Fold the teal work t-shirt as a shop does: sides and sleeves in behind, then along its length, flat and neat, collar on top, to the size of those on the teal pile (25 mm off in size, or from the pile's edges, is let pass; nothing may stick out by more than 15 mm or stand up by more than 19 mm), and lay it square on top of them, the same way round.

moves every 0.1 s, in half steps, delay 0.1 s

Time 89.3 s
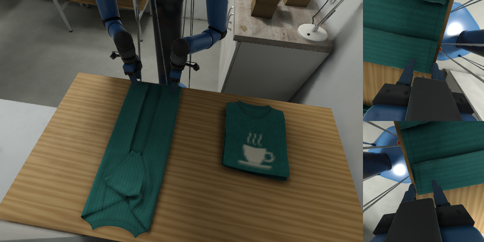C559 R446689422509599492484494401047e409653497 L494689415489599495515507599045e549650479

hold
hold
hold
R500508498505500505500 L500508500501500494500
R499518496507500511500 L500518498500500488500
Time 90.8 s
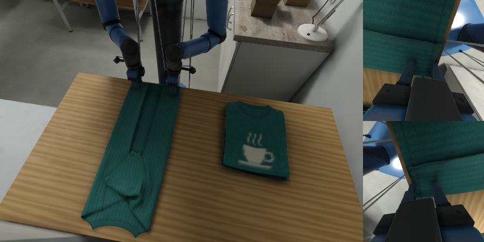C559 R446695422499600497485497401043e410654492 L494695415500600497516503599045e548652474

hold
R498508498498500500491 L500508498500500500492
R498508496 L499508496
R499508494500500500490 L499508494498500500496
R499508492 L499508492
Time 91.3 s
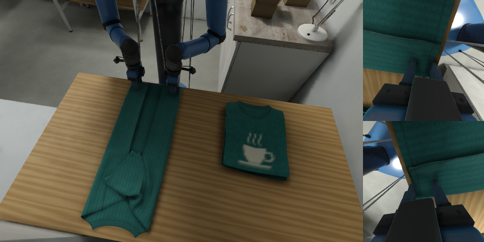C559 R446695421499600497485497401046e410654492 L494695415500600497516503599034e548652473

L499508490498500500495
R497506492 L499508490
R497506492498502500490 L499508492498498500496
R497508492 L499508492
R497506492498500500493 L499508492500500500495
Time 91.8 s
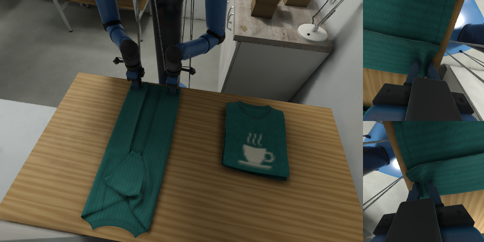C559 R446695420500600497484497401027e411655491 L494695413500600497515503599026e547652473

R499506492 L499508492
R499508492500500500496 L501508492498500500495
R499506492 L501508492498500500500
R497506492500500500495 L499508492500500500495
R497508492 L499508492
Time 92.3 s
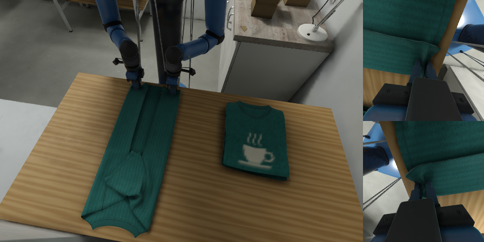C559 R446695419500600497485497401013e411655490 L494695412499600497515503599014e546653472

R499506492500500500496 L499508492498500500496
R499506492 L499508492
R497506492498500500497 L499508492500500500496
hold
R499506494 L501508494
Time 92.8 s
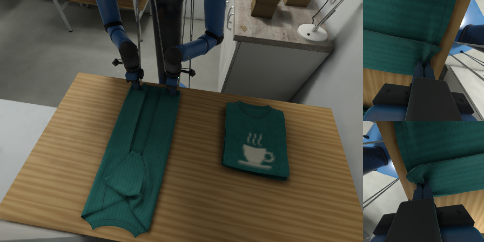C559 R446695417500600496485496401006e412655489 L493695411499600497515503599009e545653472

hold
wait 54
R498504498 L499504496
R498492498e500484502 L499492496e502484500
R500474498e500466502 L502476498e502466502
R500458498e500458500 L502458500e502456502
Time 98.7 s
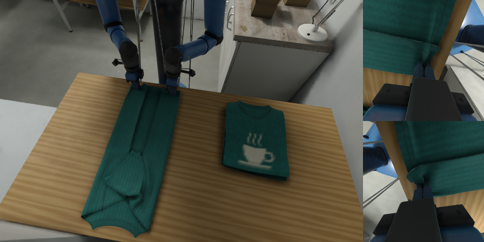C559 R445694417500600496485496401006e412654489 L493694410499600497515503599008e544652471

R500448502e502458498 L500448502e500458498
R500452502e502460498 L500452502e500460498
R500460500e500460500 L500460500e500460500
R500462500e500460500 L500462500e500460500
R500460500e500460500 L500460500e500460500
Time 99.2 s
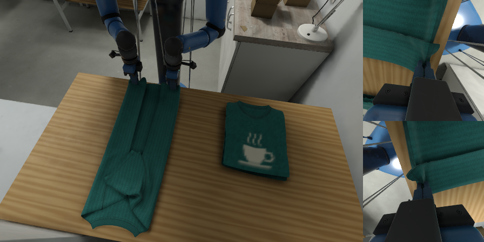C559 R446682417500600496485496401006e412643489 L493682410499600497515503599008e544641471

R500460500e500460500 L500460500e500460500
R500462500e500460500 L500462500e500460500
R500470502e500460502 L500470500e502460502
R498482502e498468502 L500482500e502468502
hold
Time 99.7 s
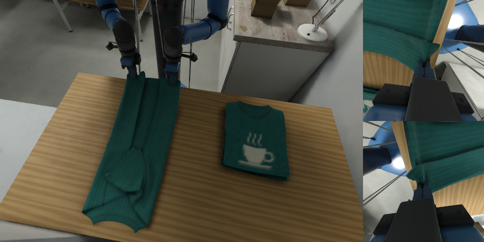C559 R446672417500600496485496401006e412632489 L493672410499600497515503599008e544630472

R500500500 L500500500
hold
hold
hold
hold
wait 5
